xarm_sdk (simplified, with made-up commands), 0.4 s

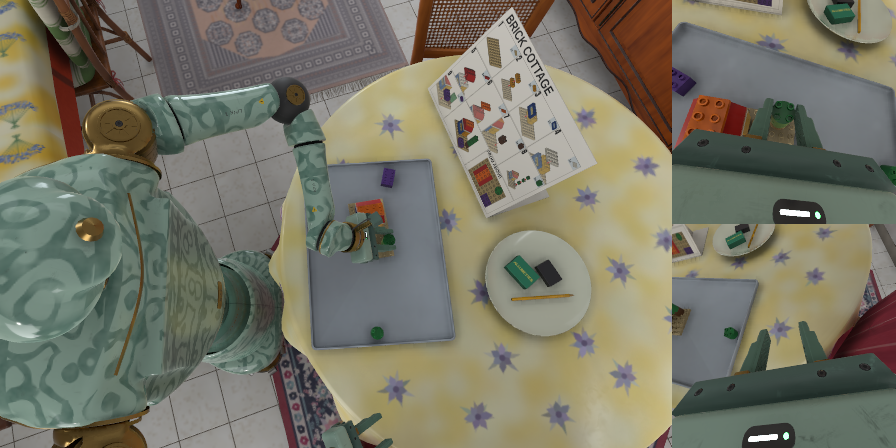R 468 -293 157, 72 26 -64, 35 -94 0, 41. L 536 118 73, 75 6 -66, 7 -100 0, 30. Base. Camera 384 -83 1039, 2 25 -97, 100 -6 1
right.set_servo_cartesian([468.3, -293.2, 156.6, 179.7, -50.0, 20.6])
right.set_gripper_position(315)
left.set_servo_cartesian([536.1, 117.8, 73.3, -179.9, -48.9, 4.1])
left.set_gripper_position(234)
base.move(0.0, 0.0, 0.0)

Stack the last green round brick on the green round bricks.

right.set_servo_cartesian([468.5, -291.7, 158.3, 179.6, -50.1, 21.7])
left.set_servo_cartesian([535.8, 117.6, 78.8, -179.9, -49.0, 4.2])
left.set_gripper_position(311)
base.move(-0.1, -0.1, 0.0)
